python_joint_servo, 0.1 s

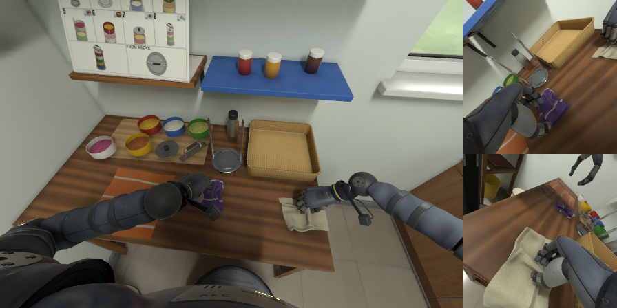R joints 38 56 -68 90 101 -55 -81, 417 -245 16, 0 -1 -100, -9 100 -1, 20, tips 15 29 125, 21 63 126, 4 63 125, -12 61 122, -28 66 110. L joints 18 46 -54 143 11 -88 57, 355 134 153, 0 0 -100, -98 20 0, 42, tips 15 -18 125, 21 -75 126, 4 -76 126, -13 -76 122, -27 -78 110. Torso joints 792. Base. Head 8 52. Camera 124 11 696, 61 9 -79, 14 -99 0
right.servo_j([0.659, 0.983, -1.193, 1.573, 1.761, -0.957, -1.410])
right.gripper.move(0.020)
right.move_thumb(0.015, 0.029, 0.125)
right.move_index(0.021, 0.063, 0.126)
right.move_middle(0.004, 0.063, 0.125)
right.move_ring(-0.012, 0.061, 0.122)
right.move_little(-0.028, 0.066, 0.110)
left.servo_j([0.317, 0.808, -0.941, 2.495, 0.198, -1.538, 0.998])
left.gripper.move(0.042)
left.move_thumb(0.015, -0.018, 0.125)
left.move_index(0.021, -0.075, 0.126)
left.move_middle(0.004, -0.076, 0.126)
left.move_ring(-0.013, -0.076, 0.122)
left.move_little(-0.027, -0.078, 0.110)
torso.move(0.792)
base.move(0.000, 0.000, 0.000)
head.move(0.140, 0.908)

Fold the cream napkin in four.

right.servo_j([0.657, 0.980, -1.193, 1.567, 1.764, -0.957, -1.416])
right.gripper.move(0.009)
right.move_thumb(0.015, 0.035, 0.124)
right.move_index(0.021, 0.057, 0.126)
right.move_middle(0.004, 0.058, 0.125)
right.move_ring(-0.012, 0.055, 0.122)
right.move_little(-0.028, 0.060, 0.110)
left.servo_j([0.319, 0.806, -0.941, 2.495, 0.199, -1.540, 0.998])
left.move_index(0.021, -0.076, 0.125)
head.move(0.142, 0.908)
